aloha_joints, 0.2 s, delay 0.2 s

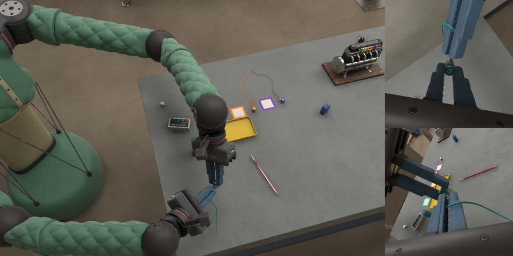R joints 73 5 -40 53 98 -74 -27, 1036 135 232, 3 92 -39, 87 -21 -44, 5. L joints 81 31 -57 73 78 -83 -50, 1029 173 235, 36 -37 -85, -93 -12 -34, 14. Torso joints 583. Camera 1230 -155 1108, -34 41 -84, 80 60 -3
[1.419, 0.540, -1.001, 1.280, 1.357, -1.443, -0.868, 0.13, 1.276, 0.090, -0.691, 0.923, 1.716, -1.284, -0.472, 0.05, 0.583]

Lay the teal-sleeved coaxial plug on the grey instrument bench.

[1.419, 0.540, -1.001, 1.280, 1.357, -1.443, -0.868, 0.00, 1.269, 0.084, -0.673, 0.925, 1.698, -1.291, -1.077, 0.00, 0.583]
